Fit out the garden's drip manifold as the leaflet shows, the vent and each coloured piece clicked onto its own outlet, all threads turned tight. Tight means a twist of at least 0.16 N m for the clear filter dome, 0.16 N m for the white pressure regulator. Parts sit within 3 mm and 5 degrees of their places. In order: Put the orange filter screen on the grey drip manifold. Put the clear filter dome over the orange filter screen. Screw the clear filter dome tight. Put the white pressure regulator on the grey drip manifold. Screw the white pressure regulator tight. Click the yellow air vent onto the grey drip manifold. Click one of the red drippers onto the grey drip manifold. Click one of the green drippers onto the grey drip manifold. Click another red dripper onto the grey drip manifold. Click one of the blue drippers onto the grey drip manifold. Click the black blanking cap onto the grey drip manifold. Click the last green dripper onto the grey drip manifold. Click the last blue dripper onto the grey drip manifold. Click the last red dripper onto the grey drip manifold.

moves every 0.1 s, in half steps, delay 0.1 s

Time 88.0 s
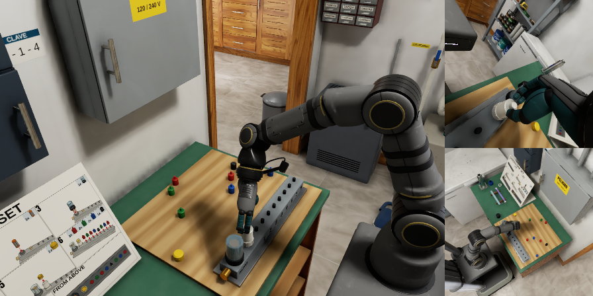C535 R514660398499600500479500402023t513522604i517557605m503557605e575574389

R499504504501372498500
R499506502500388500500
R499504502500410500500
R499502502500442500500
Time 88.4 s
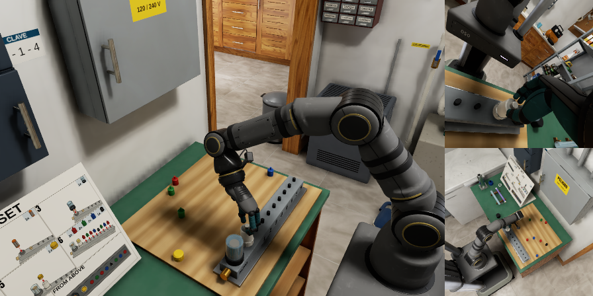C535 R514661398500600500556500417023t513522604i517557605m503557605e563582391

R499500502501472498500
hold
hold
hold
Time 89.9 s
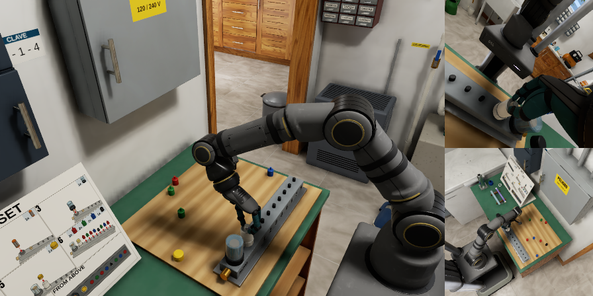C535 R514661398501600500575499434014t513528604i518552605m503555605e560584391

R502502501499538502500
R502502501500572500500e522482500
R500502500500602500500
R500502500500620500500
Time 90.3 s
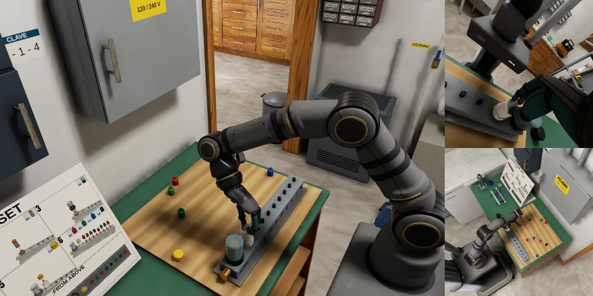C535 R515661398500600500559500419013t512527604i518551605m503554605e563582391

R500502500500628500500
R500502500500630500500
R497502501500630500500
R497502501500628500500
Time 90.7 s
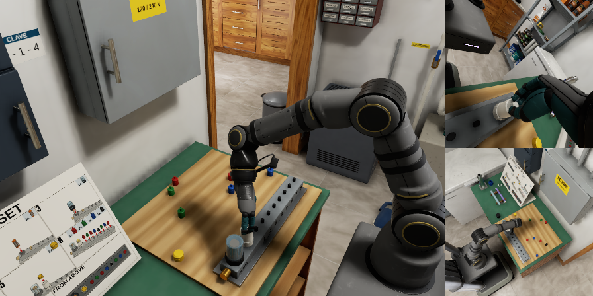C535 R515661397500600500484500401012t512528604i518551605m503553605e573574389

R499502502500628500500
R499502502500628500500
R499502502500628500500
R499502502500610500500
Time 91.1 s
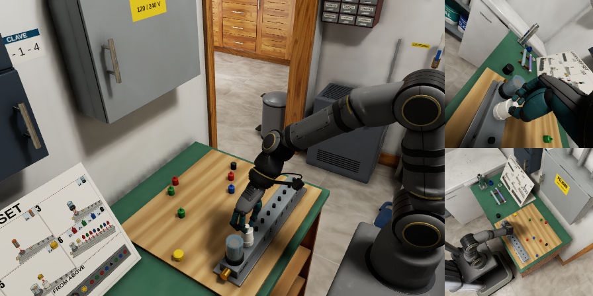C535 R514661397500600500416500446012t512528604i518551605m503553605e589568382

R501502503500582500500
R501502503500560500500
R499502502500552500500
R499502502503550499500
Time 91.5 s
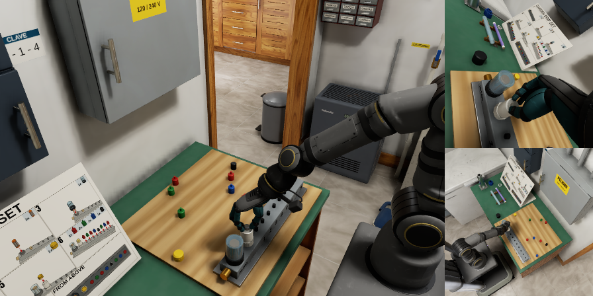C535 R514661397500600499400500503012t512529604i519552606m503553605e599567377

R499502502501550498500
R499500504500550500500e492504454
R499500504500550500500
R499502504500550500500
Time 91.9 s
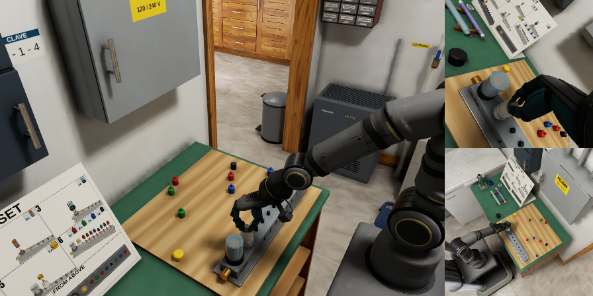C535 R514661397500600499406500535012t512529604i518552606m503553605e599567372

R497502501501550498500t501505499m500499500
R499500502500566500500e474518430
R499498504500594500500
R498500506500616500500
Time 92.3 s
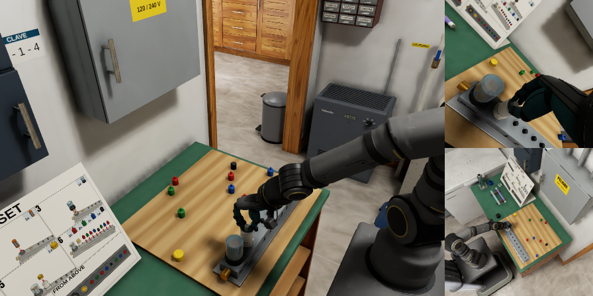C535 R514661397500600500424500565009t512529604i518548604m503553605e595569360

R498502506500626500500t502506498
R499502504500628500500t503508498i499496499
R501502503500628500500t504511497i499496499m500499500
R501502503498628499500t504512496i499495498m500498499
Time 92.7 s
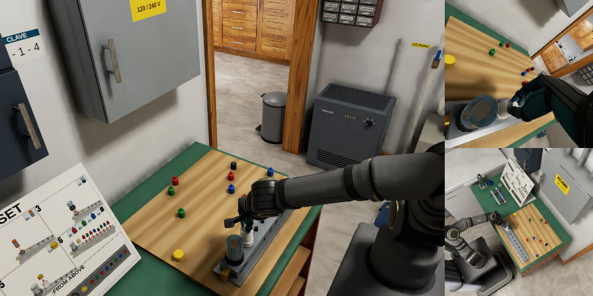C535 R514661398500600501491499600010t511528604i518548604m503553605e582579342

R501502503497628501500t504513495i499494498
R500502504497628501500t504514495i499492497m500498499e399566521
R503502503498628499500e409550546
R503502503498628499500
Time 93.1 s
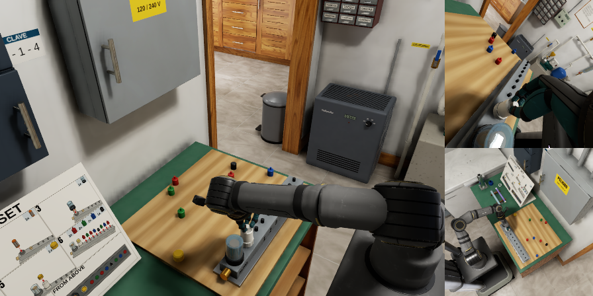C535 R513661398500600500568500574008t511529603i517548605m503551604e564593340

R504502501498628499500e431536565
R504502501499628502500
R504502501499628502500
R502502501499616502500
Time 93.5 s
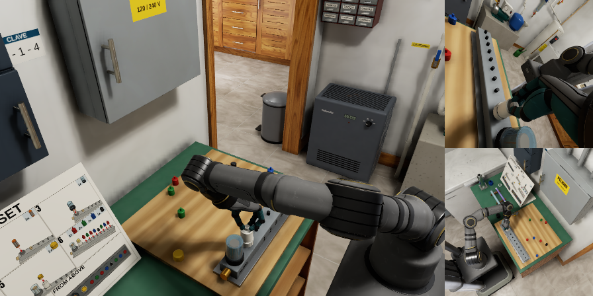C535 R514661398500600501600500500008t510529604i517548604m503550604e550600351

R503502499497594501500e484502536
R501502498497562501500
R500502500497532501500t507514495i500494498
hold
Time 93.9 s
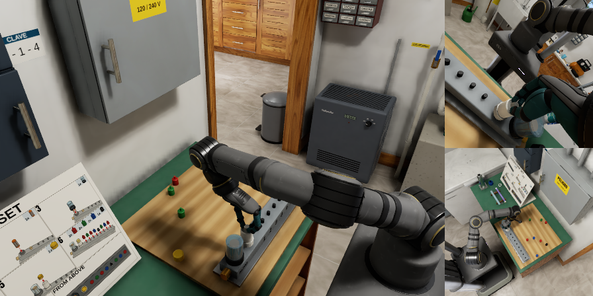C535 R514661398501600500580500441007t510529603i517548604m503550604e546601358

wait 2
Rt505511497i500495498
Rt502504499i500498499
Rt500499500i500501500m500501500
Rt500499500i500502500m500502500
Rt500498500i500503500m500503500
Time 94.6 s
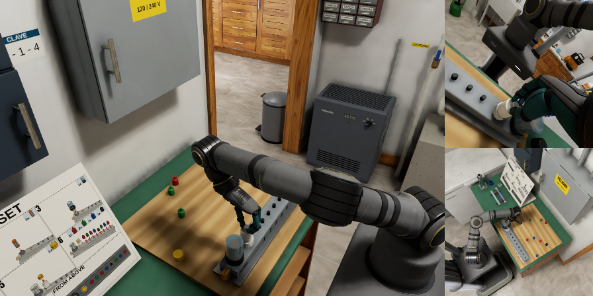C535 R514661398501600500577499437009t510528604i518548604m503551604e546601359

Rt500498500i500504501m500503500
Rt501497500i500506501m500503500
Rt501497500i500506501m500501500
R498500499501498503500t501497500i500507501
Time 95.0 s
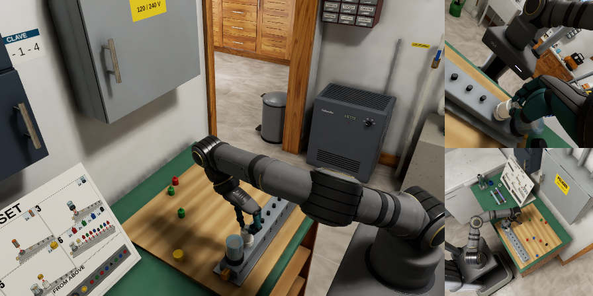C535 R514662398501600500577499437013t510526604i518548604m503554604e546601359

Ri500507502m500499500
Rt500498500i500507502
Rt499500500i500507502
R498498499499494502500t500501500
R498496499499474502500i500508502
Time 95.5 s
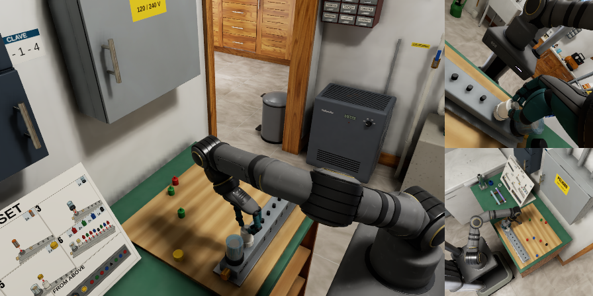C535 R514662398501600500577499437016t510523603i518551604m503553604e546601359

R497496501499448502500i500507502
R497492501501414503500t501500500i500501500m500501500
R497490501501390503500t501499501i500498500m500502501e526484455
R498490499499376502500t502498501e541474445
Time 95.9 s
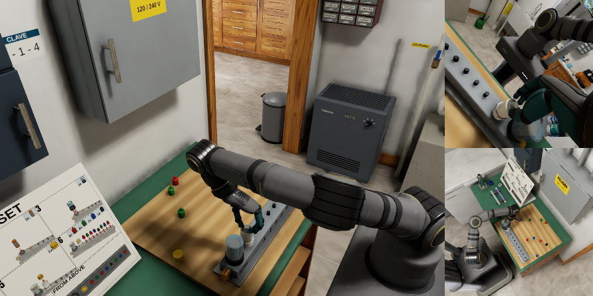C535 R514661398501600500592499462019t510524603i518558606m503553604e547602356

R497494501500372500500i500499500m500502502e553466441
R497496501500370500500m500502501
R498496499500370500500
R498498499500370500500e593442459
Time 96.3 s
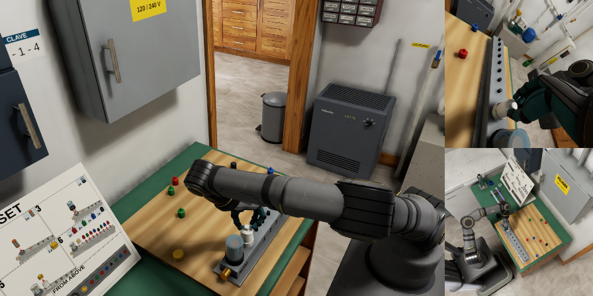C535 R514660398500600500591500540021t512523604i518556606m503556605e556596345

R498498499502372501500
R498498499501372503500
R501498498501372503500
R501498498500370500500e603426549
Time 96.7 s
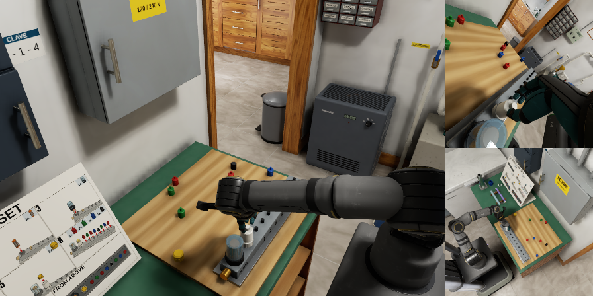C535 R513660398500600500532500595022t512522604i518556605m503557605e573585340

R501500498500370500500
R501500498500372500500
R503502499497376501500
R503504499498400499500e548468592
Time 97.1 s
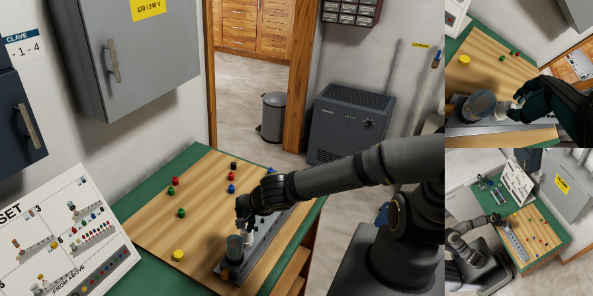C535 R513659397500600500451500587022t512522604i518556605m503557605e591572352

R502506501500426500500
R499502502502442501500
R502500501500446500500
R503502503500448500500
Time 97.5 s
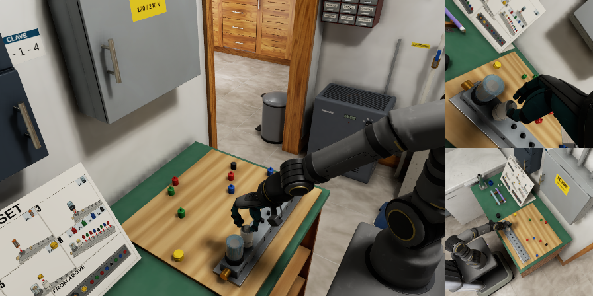C535 R514660397500600500412500548022t512522604i518556605m503557605e599567367

R503500503500448500500
R500502504500446500500
R499500504500444500500
R499498502500444500500
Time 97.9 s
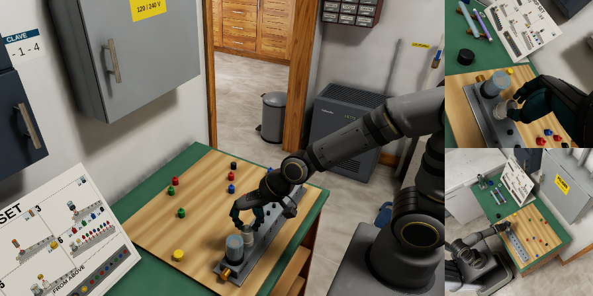C535 R514660397500600500401500516022t512522604i518556605m503557605e600567376

R499496502500430500500
R501498503500406500500
R499500504499384502500
R500500504499374502500
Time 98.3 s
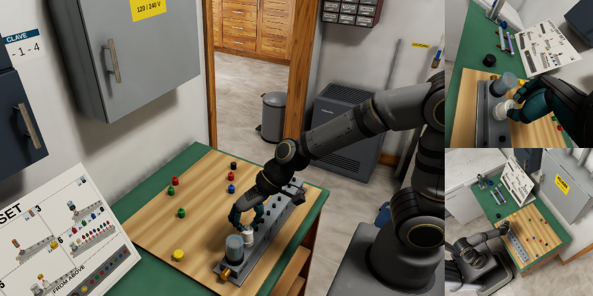C535 R514660397501600500404501471022t512522604i518556605m503557605e595567379

R502500505498372499500e412528545
R502500505498372499500
R502500505498372499500
R501500503500372500500
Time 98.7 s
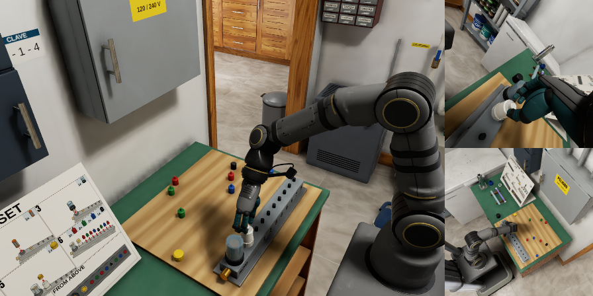C535 R514660397500600500456500410022t512522604i518556605m503557605e579572387

R500500504500372500500
R500500504501372498500
R499502504501372498500
R499506502502374501500
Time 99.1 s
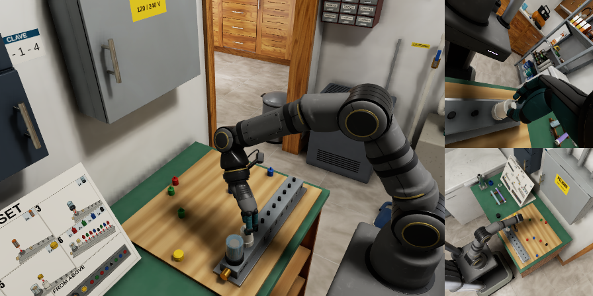C535 R514660398500600500537500407022t512522604i518556605m503557605e566580391

R497508501500386500500
R499508502500408500500
R499506502503438499500e492508499
R500502500502468501500
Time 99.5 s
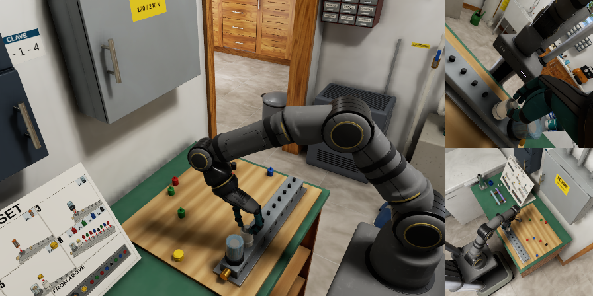C535 R514661398500600499590500456022t512522604i518556605m503557605e559585390

hold
hold
hold
Rt500505500i500494500m500495500
hold
